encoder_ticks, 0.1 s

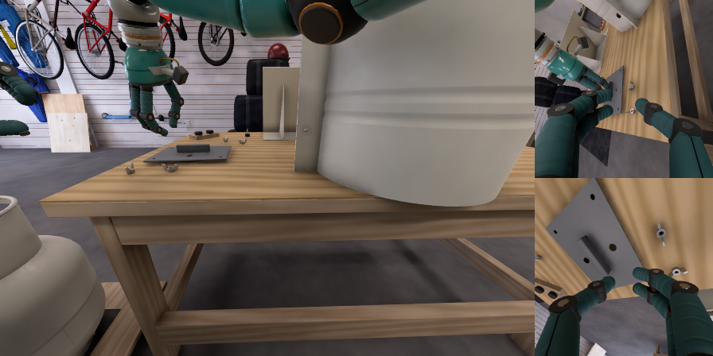R joints 124 2 -50 51 49 -92 -90, 605 218 715, 34 12 -93, -88 39 -27, 22, tips 0 -20 146, 12 19 146, -12 19 147. L joints 1 52 50 139 103 -56 -3, 416 300 756, 64 -64 -42, -58 -4 -82, 28, tips 0 24 146, 12 -22 147, -12 -21 146. Torso joints 201. Base. Head -2 23. Camera 176 -3 761, 92 -3 -39, -3 -100 0
3458,2067,1477,2631,2600,1005,1023,22,0,-20,146,12,19,146,-12,19,147,2057,2642,2616,3631,3214,1411,2016,28,0,24,146,12,-22,147,-12,-21,146,201,0,0,2048,2030,2308

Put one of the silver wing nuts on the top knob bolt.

3443,2063,1482,2615,2677,933,884,22,0,-20,146,12,19,146,-12,19,147,2057,2642,2617,3631,3214,1411,2017,28,0,24,146,12,-22,147,-12,-21,146,201,0,0,2048,2030,2308
